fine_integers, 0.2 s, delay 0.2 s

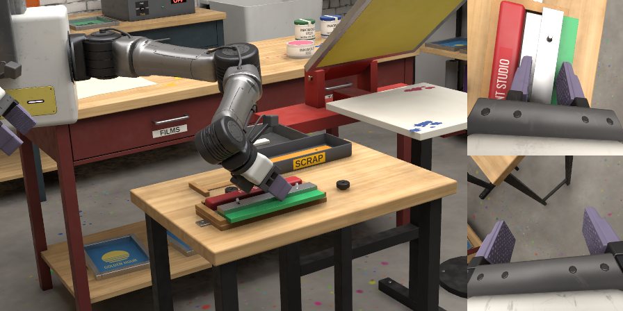R 492 57 198, 5 63 -77, 98 -19 -9, 94. L 541 546 49, -24 65 -72, 94 35 0, 35. Camera 1976 240 608, -94 15 -32, 17 98 -6
49163,5704,19822,-20085,-16012,-6355,9400,54121,54562,4886,-14012,-20091,-5659,3517

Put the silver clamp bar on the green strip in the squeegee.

49170,5701,19831,-20074,-16015,-6359,9400,54105,54635,5785,-13983,-20164,-5640,3525
